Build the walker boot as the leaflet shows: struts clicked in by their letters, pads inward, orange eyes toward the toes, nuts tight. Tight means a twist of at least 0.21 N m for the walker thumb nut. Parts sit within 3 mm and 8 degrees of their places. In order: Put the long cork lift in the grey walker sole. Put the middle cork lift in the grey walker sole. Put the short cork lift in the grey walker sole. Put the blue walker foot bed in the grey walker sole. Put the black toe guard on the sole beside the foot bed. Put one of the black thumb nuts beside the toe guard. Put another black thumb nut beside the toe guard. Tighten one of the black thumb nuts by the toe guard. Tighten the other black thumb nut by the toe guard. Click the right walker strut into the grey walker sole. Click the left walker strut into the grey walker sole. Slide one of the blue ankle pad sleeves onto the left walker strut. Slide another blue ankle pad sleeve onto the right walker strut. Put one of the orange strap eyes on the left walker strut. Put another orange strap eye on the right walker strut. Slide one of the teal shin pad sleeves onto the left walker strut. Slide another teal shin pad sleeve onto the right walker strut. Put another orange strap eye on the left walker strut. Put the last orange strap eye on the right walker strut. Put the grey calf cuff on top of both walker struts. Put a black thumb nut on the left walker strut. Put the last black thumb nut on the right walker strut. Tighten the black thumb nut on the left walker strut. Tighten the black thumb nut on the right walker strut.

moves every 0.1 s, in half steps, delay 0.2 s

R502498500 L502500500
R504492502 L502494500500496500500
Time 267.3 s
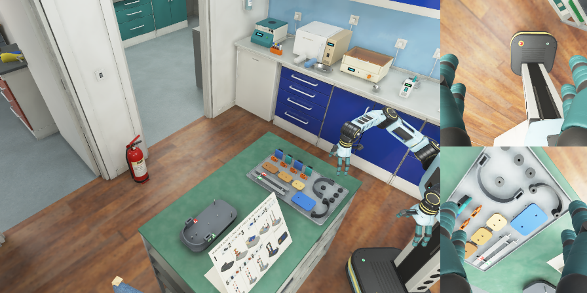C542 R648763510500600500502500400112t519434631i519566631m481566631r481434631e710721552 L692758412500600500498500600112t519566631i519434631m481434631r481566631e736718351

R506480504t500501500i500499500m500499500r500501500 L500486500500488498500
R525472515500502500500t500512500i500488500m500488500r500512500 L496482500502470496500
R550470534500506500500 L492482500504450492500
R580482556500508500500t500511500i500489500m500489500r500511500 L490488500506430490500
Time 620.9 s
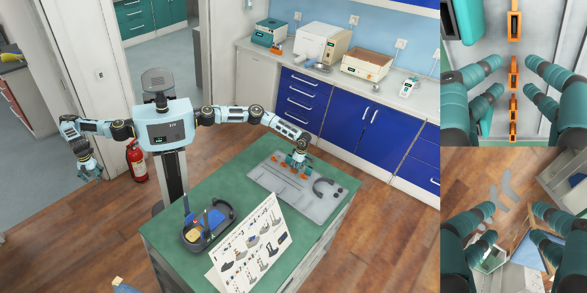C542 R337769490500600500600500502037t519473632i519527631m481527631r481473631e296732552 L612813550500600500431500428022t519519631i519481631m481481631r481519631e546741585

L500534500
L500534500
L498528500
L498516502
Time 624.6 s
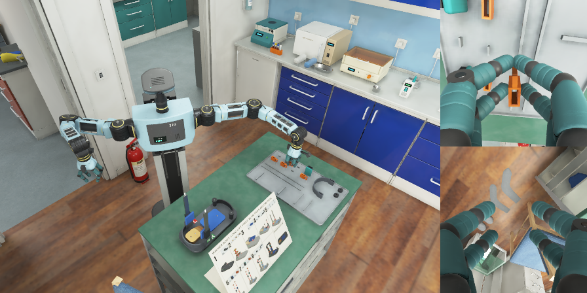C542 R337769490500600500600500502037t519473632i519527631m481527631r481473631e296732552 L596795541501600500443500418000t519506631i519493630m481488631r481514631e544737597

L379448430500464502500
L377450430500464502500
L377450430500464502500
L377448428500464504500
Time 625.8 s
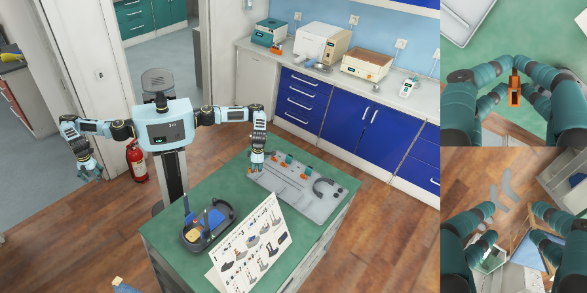C542 R337769490500600500600500502037t519473632i519527631m481527631r481473631e296732552 L541771507501600500499500400000t519506631i519493630m481488631r481514631e546736582

L379448430500464502500
L379448432498464502500
L379450432498464502500e463462392
L379450432498464502500e453438400
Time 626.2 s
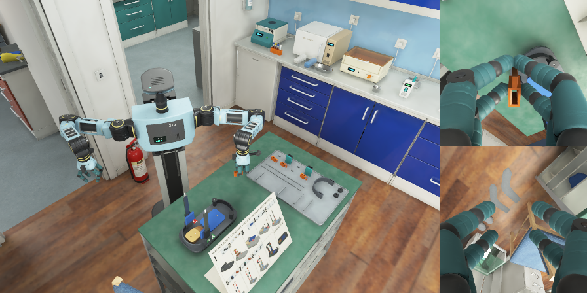C542 R337769490500600500600500502037t519473632i519527631m481527631r481473631e296732552 L521763495501600500519500402000t519506631i519493630m481488631r481514631e545733565

L381448432500464500500e442426405
L381448432500464500500e432424409
L381448432500464500500e422430412
L381448430498464500500e414440416
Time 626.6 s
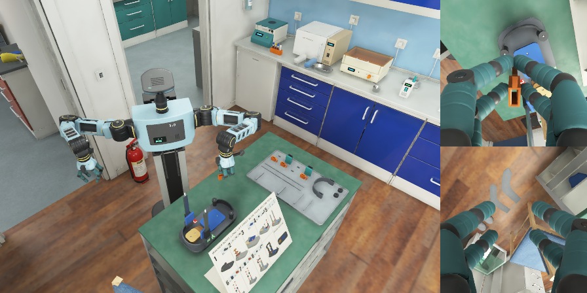C542 R337769490500600500600500502037t519473632i519527631m481527631r481473631e296733552 L501754483501600501539500408000t519506631i519493630m481488631r481514631e538724548

L383448431498464500500e404450417
L383448433498464502500e393448425
L383454433498464502500e383448435
L389468437496466502500
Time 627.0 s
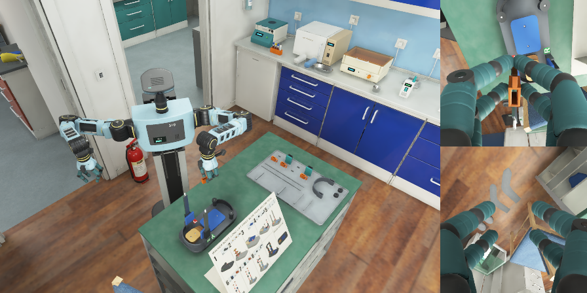C542 R337769490500600500600500502037t519473632i519527631m481527631r481473631e296732552 L480745470501600502559501419000t519506631i519493630m481488631r481514631e520712530

L401486443496470500500
L432508461496478500500
L463524478
L488524491
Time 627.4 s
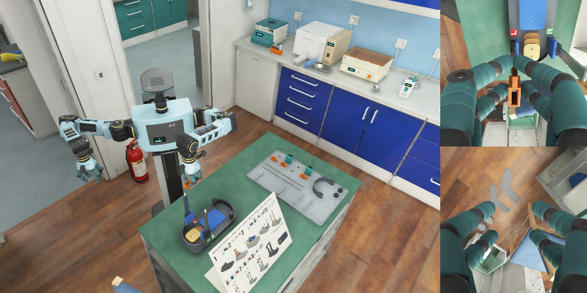C542 R337769490500600500600500502037t519473632i519527631m481527631r481473631e296733552 L462741460501600501572500431000t519506631i519493630m481488631r481514631e502707522

L500514498498498502500
hold
hold
hold
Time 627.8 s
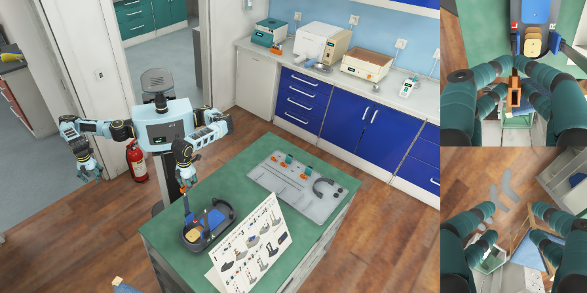C542 R337769490500600500600500502037t519473632i519527631m481527631r481473631e296733552 L461745458501600500574500432000t519506631i519493630m481488631r481514631e501708521

hold
hold
L506500506
hold
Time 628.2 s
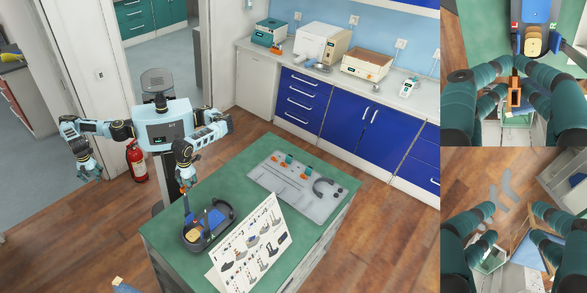C542 R337769490500600500600500502037t519473632i519527631m481527631r481473631e296733552 L461745458501600500574500433000t519506631i519493630m481488631r481514631e501708521

hold
hold
L502498504
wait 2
L502502504
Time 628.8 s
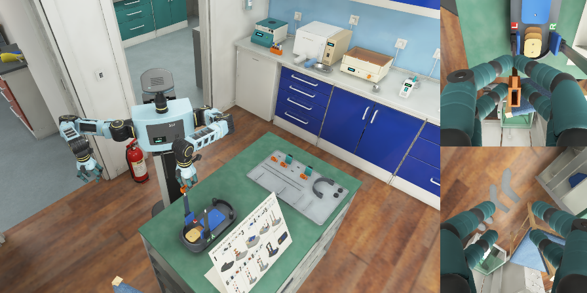C542 R337769490500600500600500502037t519473632i519527631m481527631r481473631e296733552 L461745459501600500574500433000t519506631i519493630m481488631r481514631e502708521

L502506504
L502508504
L502510504
L502512504
L502516504
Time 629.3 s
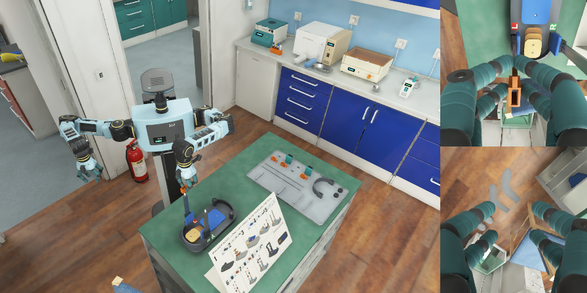C542 R337769490500600500600500502037t519473632i519527631m481527631r481473631e296733552 L461746459501600500574500433000t519506631i519493630m481488631r481514631e503708521

L502522504
L502526504
L502528502
L502528502
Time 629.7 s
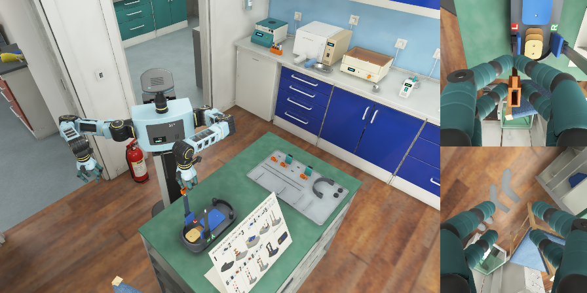C542 R337769490500600500600500502037t519473632i519527631m481527631r481473631e296733552 L461749459501600500574500432000t519506631i519493630m481488631r481514631e504710521

L502526502
L502520504
L502512504
hold
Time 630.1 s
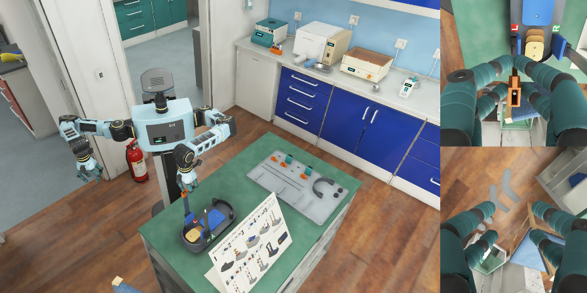C542 R337769490500600500600500502037t519473632i519527631m481527631r481473631e296733552 L461754459501600500574500433000t519506631i519493630m481488631r481514631e505712520

hold
hold
L502508504496500504500
L502516504492500510500
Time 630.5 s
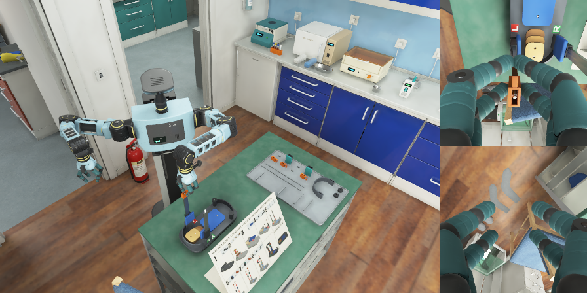C542 R337769490500600500600500502037t519473632i519527631m481527631r481473631e296733552 L461754459501600500574500433000t519506631i519493630m481488631r481514631e505712520

L504532504483500517500
L506544504477500523500
L506552506471500527500
L504558508469500529500
